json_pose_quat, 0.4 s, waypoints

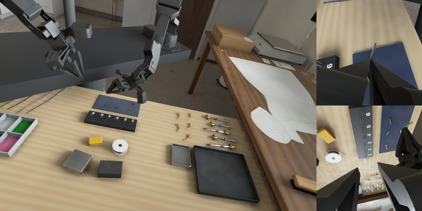R 315 -176 211, 26 47 -85, -82 56 6, 22. L 272 -43 66, -42 -58 -70, -40 81 -43, 2. Camera 820 -384 558, -49 61 -63, 65 73 21
{"right": {"position": [0.315, -0.176, 0.211], "rotation": [0.230, -0.440, 0.854, 0.155], "gripper": 0.022}, "left": {"position": [0.272, -0.043, 0.066], "rotation": [0.274, 0.134, -0.911, 0.277], "gripper": 0.002}}

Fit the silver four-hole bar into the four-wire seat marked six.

{"right": {"position": [0.310, -0.145, 0.196], "rotation": [0.236, -0.639, 0.723, 0.115]}, "left": {"position": [0.290, -0.046, 0.096], "rotation": [0.227, 0.079, -0.865, 0.441], "gripper": 0.000}}
